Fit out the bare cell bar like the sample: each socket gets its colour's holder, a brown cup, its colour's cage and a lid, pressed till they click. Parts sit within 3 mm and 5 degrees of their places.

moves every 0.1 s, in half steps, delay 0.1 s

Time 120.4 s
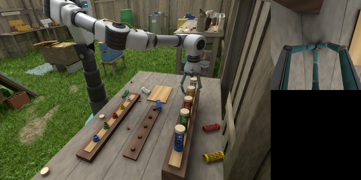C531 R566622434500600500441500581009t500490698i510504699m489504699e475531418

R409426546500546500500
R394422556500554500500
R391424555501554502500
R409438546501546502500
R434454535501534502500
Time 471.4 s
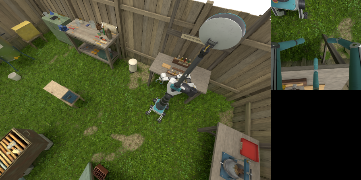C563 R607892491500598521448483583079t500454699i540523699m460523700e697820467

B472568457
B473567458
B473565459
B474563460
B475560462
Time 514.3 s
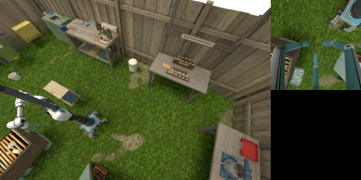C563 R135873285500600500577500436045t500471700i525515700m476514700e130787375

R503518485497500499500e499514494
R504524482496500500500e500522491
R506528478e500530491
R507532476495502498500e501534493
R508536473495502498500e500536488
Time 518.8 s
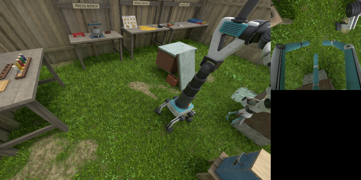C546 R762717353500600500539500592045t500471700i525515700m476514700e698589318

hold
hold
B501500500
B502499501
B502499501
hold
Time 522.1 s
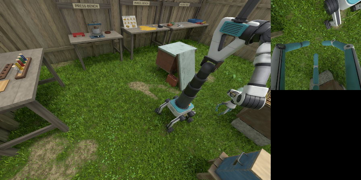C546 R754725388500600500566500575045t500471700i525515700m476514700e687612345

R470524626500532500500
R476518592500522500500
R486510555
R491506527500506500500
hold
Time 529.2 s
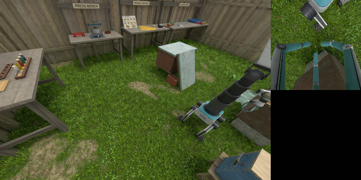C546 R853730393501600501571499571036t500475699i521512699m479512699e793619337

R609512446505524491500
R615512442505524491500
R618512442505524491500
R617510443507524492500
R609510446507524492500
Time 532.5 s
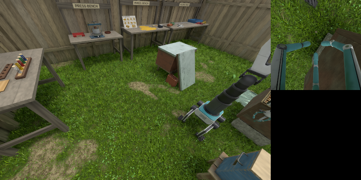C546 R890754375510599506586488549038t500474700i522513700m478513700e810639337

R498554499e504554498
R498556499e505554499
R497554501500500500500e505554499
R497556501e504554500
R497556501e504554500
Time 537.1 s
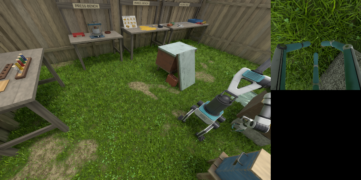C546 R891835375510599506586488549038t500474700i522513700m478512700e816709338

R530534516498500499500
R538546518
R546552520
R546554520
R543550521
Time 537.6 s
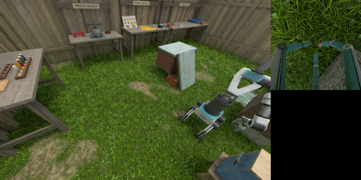C546 R898844379511599506586488549038t500474700i522513700m478513700e824716344

R534540518
R525526512
R515514506
hold
hold
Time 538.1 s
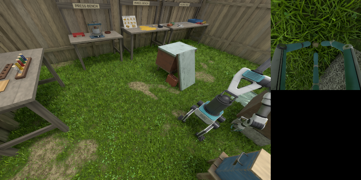C546 R903849381511599506586488549038t500474700i522513700m478513700e830719349

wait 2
R500506500
R503516499499500502500
R504528500
R507534500498500503500
R507534500
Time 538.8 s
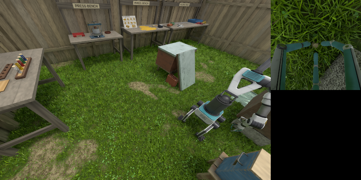C546 R904852381510599506586489549038t500474700i522513700m478513700e832721352

R505528499
R503522499
R500514500
R500508500
hold
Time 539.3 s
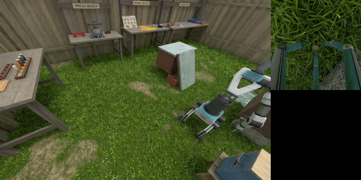C546 R904858381509599505586490549038t500474700i522513700m478512700e835722354

R500502500t500503500i497499500m503499500
Rt500505500i495497500m505497500
hold
Rt500505500i495497500m504497500
Rt500505500i495497500m504497500
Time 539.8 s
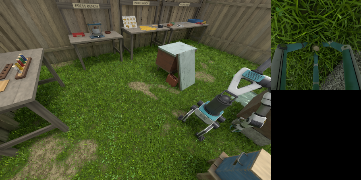C546 R904858381508600504586491550030t500476700i518510700m483510700e835722355

Rt500505500i495497500m505497500
Rt500506500i500500499m501500500
Ri500501499
Rt500506499m500501499
Rt500507499
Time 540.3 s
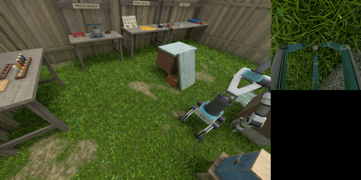C546 R904858381508600504586491550027t500477700i516509699m484509700e835722354

hold
hold
Rt500501500i495497499m505497499
Rt500504498i492494497m509495497
hold
R495500497t500505499i493496498m507497498
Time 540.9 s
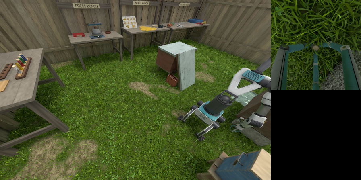C546 R904858381509600505586490550023t500481699i515508699m485508699e835723355

R490500494
R481500489m506497498
R474500485
R467498481
R464498479
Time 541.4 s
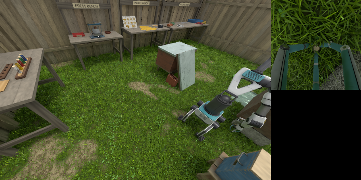C546 R902858379509599505586490549023t500482699i515510699m485509699e833722353

R462498478
R464498479
R469500482
R478500487t500502499i495496498m506497498
Rt500501500i498499500m502499500
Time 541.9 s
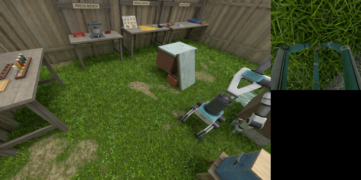C546 R896858376509599505586490550023t500482699i515510699m485509699e829720351

Rt500499500i501500500m499500500
R494498499t500498500i501500500m499500500
Rt500497500i501500499m498500499
Rt500496501i502501500m498501500
R500498500t500494501i503502500m497502500
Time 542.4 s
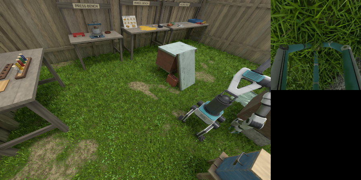C546 R894858375509599505586490549027t500481699i517511699m483510699e828720350

Rt500494501
Rt500494501
Rt500494501
hold
R500500500497500505500t500494501
R502500501495500509500
R503502502492500514500
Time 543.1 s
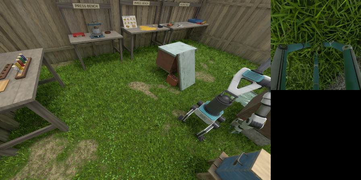C546 R895858375508600504586491549034t500477699i520513699m480512699e829720351

R502502501491500516500t500495501
hold
R500500500
hold
Rt500498500
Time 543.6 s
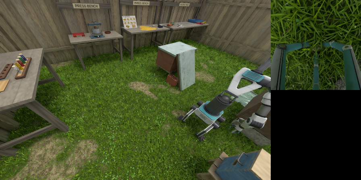C546 R895858375501600500587499550036t500474699i520514699m480512699e833721352

Rt500499500i501499500
hold
Rt500502499i497496499m503497499
R500500500t500507498i492493497m508494497
R500502500t500510498i489492497m511492497
Ri491494497m509495497
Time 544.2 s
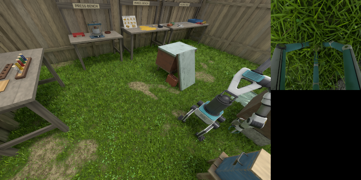C546 R894859375500600500587500550025t500478698i515509697m486508697e833721352

Rt500507499i493496498m508496498
Rt500508498i493496498
Rt500507499
R503496502i492496498
R503492502
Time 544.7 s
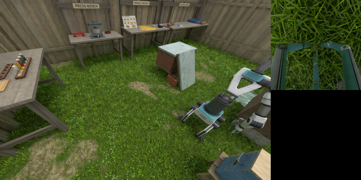C546 R894859375500600500587500550022t500479698i514508698m487508697e833721352

R503484502
R500474500
R497460501
R496448500
R486434501
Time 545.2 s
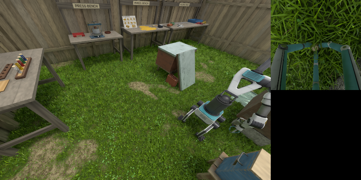C546 R895855375500600500587500550022t500479698i514509698m487508698e831720349

R477424500
R465414500
R458412501
R462424501
R469442501
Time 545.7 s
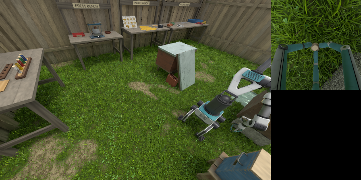C546 R889840376500600500587500550022t500479698i514509698m487508698e822713341

R481464501
Ri492494497
hold
hold
R500498500
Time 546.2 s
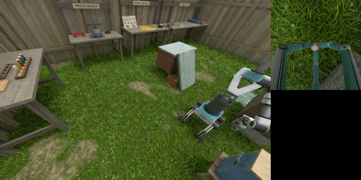C546 R886835376500600500587500550022t500479698i514508698m487508698e819711339

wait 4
R500498500
hold
hold
R500496500
R502492501e507498500
R503484502e507492500
R503474502e505484499
R503466502e503476499
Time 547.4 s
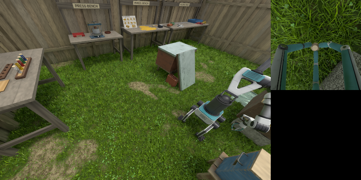C546 R887833376500600500587500550022t500479698i514508698m487508698e820710338

R503456502e501470498
R503448502e499464497
R503440502501500498500e499458495
R503432502e497452494
R502426501e495448492
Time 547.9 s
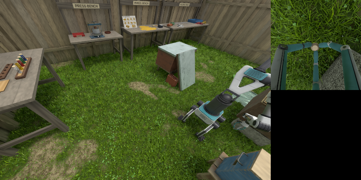C546 R888823377501600501587499550022t500479698i514508698m487508698e819702337

R500428500e497448494
R500434500e498450496
R500436500e499452497
R500438500e499452497
R498440499e498452499
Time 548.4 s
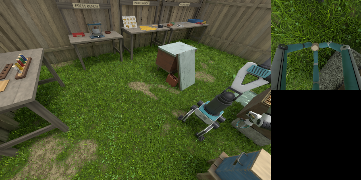C546 R888810377501600501587498550022t500479698i514508698m487508698e818693336

R497440501e498452499
R499440502e498452499
R499440502e498452499
R498442499e500452500
R498440499e498450499
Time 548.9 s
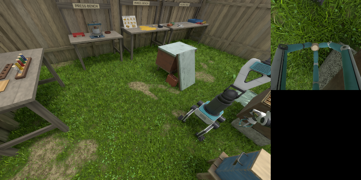C546 R888799377501600501587498550022t500479698i514508698m487508698e817683336

R498440499e498450499
R497440501e498450499
R497442501e500450500
R498442499e500450500
R498442499e500450500
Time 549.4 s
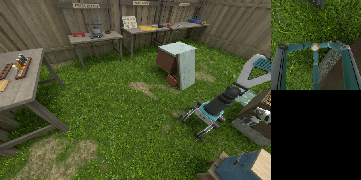C546 R888788377501600501587499550022t500479698i514508698m487508698e816673336

R498442499e500450500
R497442501e500450500
R497444501e500450500
R496444500e500450500
R497444498e499448502
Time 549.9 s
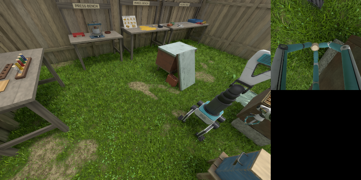C546 R888777376501600501587499550022t500479698i514508698m487508698e816664336

R497440498e499446502
R497440498e501444503
R497440498499500502500e502444501
R497440498e502444501
R497438501e502444501
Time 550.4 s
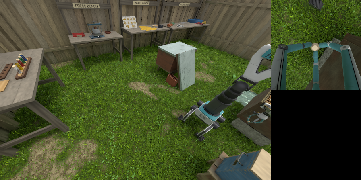C546 R888766376501600500587499550022t500479698i514508698m487508698e815653336

R497438501e500444500
R497440501e500444500
R497442498e500444500
R497444498e502444501
R497442498e502444501
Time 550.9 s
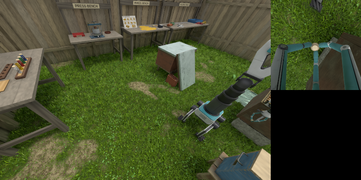C546 R887755376500600500587499550022t500479698i514508698m487508698e815642336

R497440501e500444500
R497440501e502444501
R496440500e502442501
R496440500e502440501
R496442500e502440504
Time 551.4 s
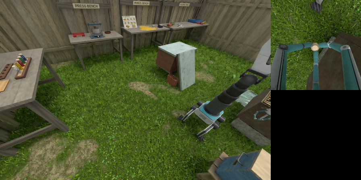C546 R887744376500600500587500550022t500479698i514508698m487508698e814631336

R497448498e504442505
R498454499e505448508
R498462499e504458505
R499470502e505470503
R497480501
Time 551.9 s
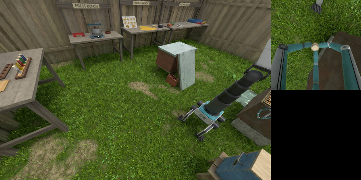C546 R887736375500600500587500550022t500479698i514508698m487508698e815621337

hold
hold
hold
R500496500497500501500
Rt500507498i492496497m507496498
hold
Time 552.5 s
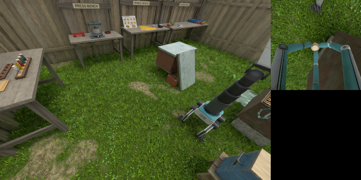C546 R887735375500600500587500550022t500479698i514508698m487508698e815621337

R497496501500500500500
B497501500
B485504500
B470508500
B457511500
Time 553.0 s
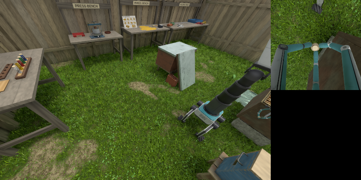C546 R883735374500600499587501550022t500480698i513509698m486508698e809620335

B451512499
B452512499
B462509499
R502500501 B478505500
Ri493494497m508496497
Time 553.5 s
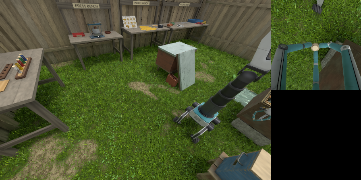C546 R860734367500600500587500549022t500480698i513509698m486508698e788620329

hold
B500500499
B498501500
B497502500
B496502500
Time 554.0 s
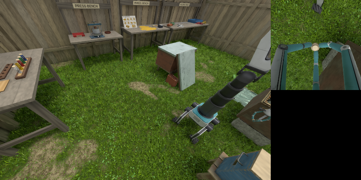C546 R860735366500600500587500549022t500480698i514509698m487508698e787620328

B494502500
B493501500
B493501500
B493502500
B492502500
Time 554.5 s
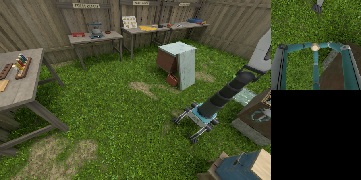C546 R856735366500600500587500549022t500480698i514509698m487508698e784621328

B491502500
B490502500
B490503500
B490503500
B490503500
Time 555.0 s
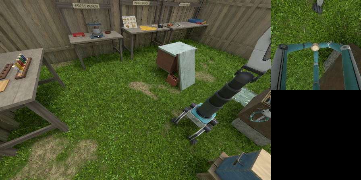C546 R851735364500600500587500549022t500480698i514509698m487508698e779621326

B489502499
B489502499
B489503500
B490503500
B490503500
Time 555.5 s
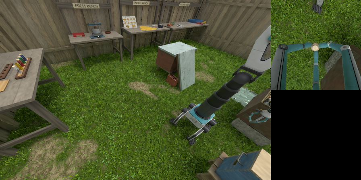C546 R846735362500600500587500549022t500480698i514509698m487508698e773621324

B490503500
B489503500
B490502500
B491502500
B491502500
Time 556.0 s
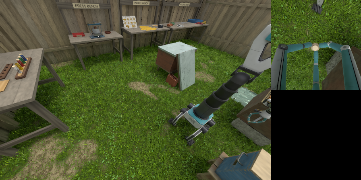C546 R840735361500600500587500549022t500480698i514509698m487508698e768620323

B492502500
Ri492495497 B493502500
B493502500
B494501500
B495501500
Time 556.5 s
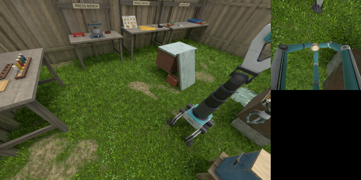C546 R836735360500600500587500549022t500480698i514509698m487508698e764621321

B496501500
B496501500
B497501500
hold
hold
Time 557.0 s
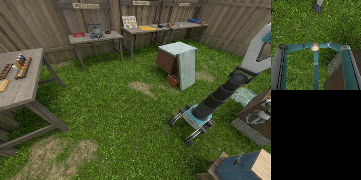C546 R834735359500600500587500549022t500480698i514509698m487508698e762620321

hold
hold
hold
hold
hold
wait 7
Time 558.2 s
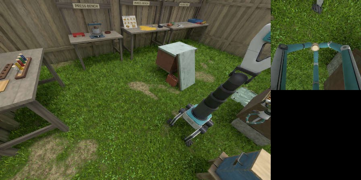C546 R835735359500600500587500549022t500480698i514509698m487508698e763620321

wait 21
B497500500
B485499499
B469498497
B455497496
B449496496
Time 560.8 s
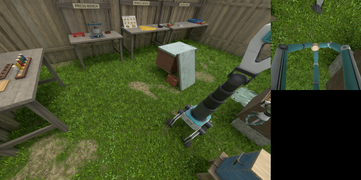C546 R825735352500600499587500549022t500480698i514509698m487508698e753620314

B450496496
B459497497
B474499498
B490501499
B497506498
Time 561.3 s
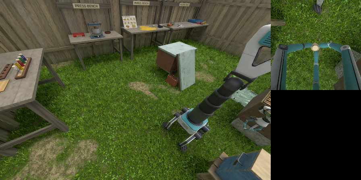C546 R810735340500600500588500548022t500480698i514509698m487508698e737620304

B494513497
B488521496
B483528495
B479535493
B475541491
